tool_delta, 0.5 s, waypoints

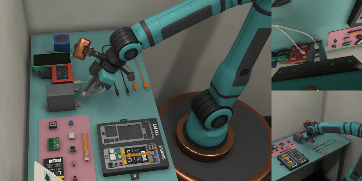R -116 923 918, -54 84 -11, 20 0 -98, 15. Camera 1806, 3 70 71, 100 -5 0

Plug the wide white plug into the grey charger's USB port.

R495499504501500501485
